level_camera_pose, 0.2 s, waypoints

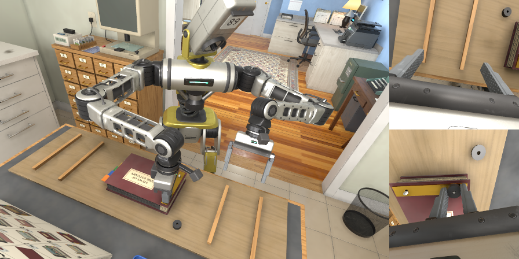R -33 559 415, 0 100 0, -18 0 -98, 25. L 202 498 468, -16 90 -41, -93 0 36, 110. Base. Camera 626, 5 59 80, 100 -9 0
R492640354500600500482500402025 L550624367484590459407500536110 B500500500

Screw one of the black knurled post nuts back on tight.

R492640354500600500482500402035
